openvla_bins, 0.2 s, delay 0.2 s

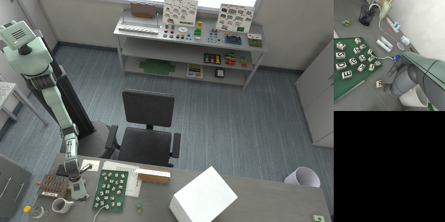R -536 543 1314, -13 56 82, 28 82 -51, 14, tips 19 33 148, 21 79 150, 8 52 89, -13 49 80. Base. Camera 1500, 5 -55 -84

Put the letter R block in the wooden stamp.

128 129 130 132 108 92 30 128 128 128 128 128 128 128 128 128 128 128 128 128 128 128
